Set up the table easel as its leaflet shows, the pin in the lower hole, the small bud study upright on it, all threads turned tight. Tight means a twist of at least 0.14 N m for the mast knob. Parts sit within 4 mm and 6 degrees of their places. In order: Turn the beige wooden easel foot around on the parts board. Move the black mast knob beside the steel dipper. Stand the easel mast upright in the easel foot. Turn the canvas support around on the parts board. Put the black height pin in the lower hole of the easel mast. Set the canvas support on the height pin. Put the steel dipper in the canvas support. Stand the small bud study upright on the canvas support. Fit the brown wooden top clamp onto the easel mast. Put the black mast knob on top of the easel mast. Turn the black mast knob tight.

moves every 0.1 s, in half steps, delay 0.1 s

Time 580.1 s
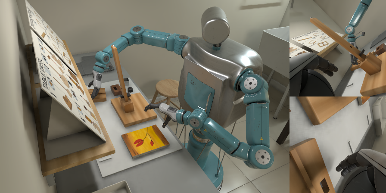C537 R424707535441580508524527407081t515498625i521595625m504595625e495639599 L521686459450582529571557459096t515512623i521394624m504394625e621682400

R490504499
hold
hold
R500512500t500502500i500497500m500497500
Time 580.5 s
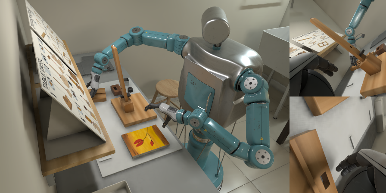C537 R422708535439579509522527406081t515498625i521595625m504595625e494640597 L521686459450582529571557459096t515512623i521394624m504394625e621682400

R500524500t500504500i500495500m500495500
R500532500t500504500m500495500
R500532500t500504500i500495500m500495500
R500530500t500504500i500495500m500495500
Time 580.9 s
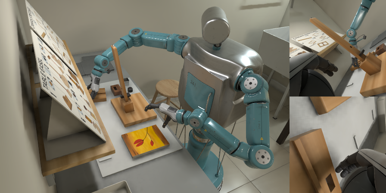C537 R422713534439579509522527406073t515502625i521590625m504590625e493642596 L521686459450582529571557459096t515512623i521394624m504394625e621682400

R500526500t500504500i500495500m500495500
R502516500t500504500i500495500m500495500
Rt500504500i500495500m500495500
Rt500504500i501495500m500495500
